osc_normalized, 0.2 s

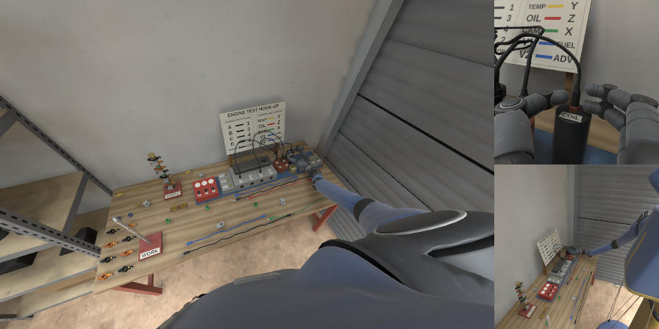R 885 -648 132, 96 26 14, 25 -97 7, 23, tips 0 -23 158, 15 22 160, -15 22 160. Base. Camera 130 -35 1011, 62 -21 -75, -33 -94 0

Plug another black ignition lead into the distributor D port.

[-0.066, -0.017, 0.020, 0.000, 0.000, 0.000, 0.70, 0.000, 0.000, 0.000, 0.000, 0.000, 0.000, 0.000, 0.000, 0.000, 0.000, 0.000, 0.000]
